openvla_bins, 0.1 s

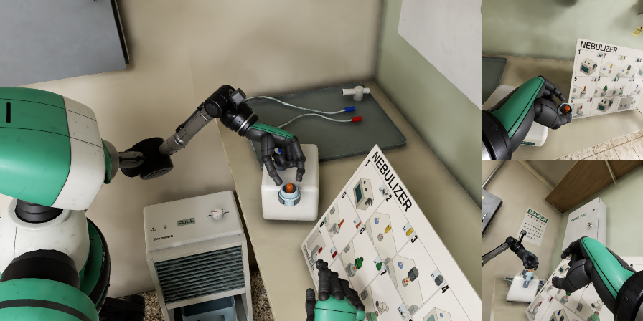R 123 198 809, -5 -41 91, 21 -89 -39, 29, tips 15 17 124, 15 77 125, 6 44 74, -10 40 66, -21 39 60. L 101 36 1046, 21 96 -16, -97 18 -19, 16, tips 15 -25 125, 15 -69 125, 6 -43 74, -10 -40 66, -22 -39 59. Base. Camera 867, -7 -77 -64

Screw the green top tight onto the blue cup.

128 128 128 128 128 128 76 128 128 128 128 128 128 128 128 128 128 128 128 128 128 128 127 118 132 127 125 125 59 128 128 128 128 128 128 128 128 128 128 128 128 128 128 128 128 128 128
